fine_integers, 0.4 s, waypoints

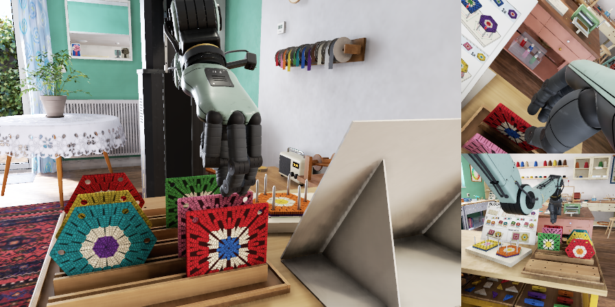R 768 -232 171, -3 -2 -100, 99 -11 -2, 18, tips 19 38 148, 31 75 150, 8 74 150, -13 49 79. Camera 1164 -453 304, -85 48 -20, 49 87 2
76846,-23183,17136,-23344,-21011,544,1774,1902,3765,14849,3106,7451,14988,815,7447,14992,-1330,4866,7943

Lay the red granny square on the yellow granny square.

77404,-23584,16266,-23839,-20450,5,1738,1919,3765,14847,3104,7452,14986,813,7439,14990,-1328,4868,7892
